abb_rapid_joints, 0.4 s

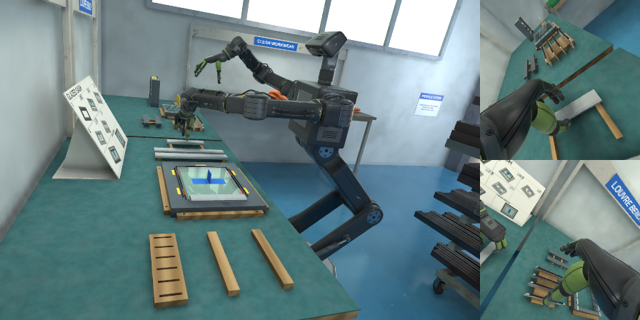R joints 109 67 -77 110 -104 82 -137, 497 -306 293, 17 0 -99, 99 0 17, 96, tips 15 -12 123, 21 106 124, 4 106 125, -13 107 122, -28 104 102. L joints 88 2 -94 46 119 -56 -47, 584 -93 50, 0 -3 -100, -15 99 -3, 40, tips 15 -19 125, 24 -75 126, 6 -75 125, -10 -40 66, -21 -39 60. Torso joints 326. Base. Camera 622 1275 454, -20 -92 -34, -98 16 14
T_ROB_R: MoveAbsJ [109.3,66.7,-76.5,110.1,-103.9,82.5,-137.2], vmax, fine, tool0;
T_ROB_R: g_MoveTo 96.0;
T_ROB_R: Set_thumb [15.0,-12.0,123.1];
T_ROB_R: Set_index [21.1,105.6,124.2];
T_ROB_R: Set_middle [3.9,106.3,125.3];
T_ROB_R: Set_ring [-12.5,106.7,121.6];
T_ROB_R: Set_little [-28.2,104.4,102.2];
T_ROB_L: MoveAbsJ [87.6,1.7,-94.5,45.6,118.8,-55.9,-46.7], vmax, fine, tool0;
T_ROB_L: g_MoveTo 40.3;
T_ROB_L: Set_thumb [15.0,-19.3,124.5];
T_ROB_L: Set_index [23.7,-74.7,125.6];
T_ROB_L: Set_middle [6.3,-74.5,125.1];
T_ROB_L: Set_ring [-9.9,-39.7,66.1];
T_ROB_L: Set_little [-21.1,-39.2,59.5];
Set_torso [325.6];
Set_base [0.0,0.0,0.0];

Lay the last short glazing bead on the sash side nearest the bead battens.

T_ROB_L: MoveAbsJ [87.1,1.6,-94.4,45.3,118.6,-55.7,-47.2], vmax, fine, tool0;
T_ROB_L: g_MoveTo 40.4;
T_ROB_L: Set_thumb [15.0,-19.4,124.5];
T_ROB_L: Set_middle [6.3,-74.6,125.0];
T_ROB_L: Set_ring [-9.9,-39.8,66.2];
T_ROB_L: Set_little [-20.8,-39.1,59.4];
Set_base [0.0,-0.2,0.0];
